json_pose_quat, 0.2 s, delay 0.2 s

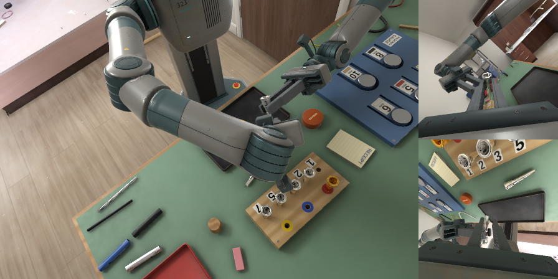R 646 -54 146, -55 40 -73, -40 -89 -19, 24. L 608 -34 160, 22 -97 5, -75 -20 -63, 20. Camera 944 -270 735, -50 9 -86, 45 88 -17
{"right": {"position": [0.646, -0.054, 0.146], "rotation": [0.162, -0.917, 0.162, 0.327], "gripper": 0.024}, "left": {"position": [0.608, -0.034, 0.160], "rotation": [0.233, 0.363, -0.587, 0.685], "gripper": 0.020}}

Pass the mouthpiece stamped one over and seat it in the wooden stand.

{"right": {"position": [0.618, -0.114, 0.167], "rotation": [0.163, -0.917, 0.163, 0.327]}, "left": {"position": [0.630, -0.029, 0.155], "rotation": [0.244, 0.410, -0.569, 0.669], "gripper": 0.000}}
